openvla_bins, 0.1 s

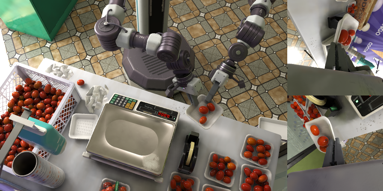R 211 40 1091, 39 74 56, -61 -25 75, 2. L 256 25 1093, -44 84 31, -43 10 -90, 4. Camera 1156, -2 -43 -90

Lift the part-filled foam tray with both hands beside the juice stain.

135 134 140 128 129 130 0 135 135 140 128 128 129 3
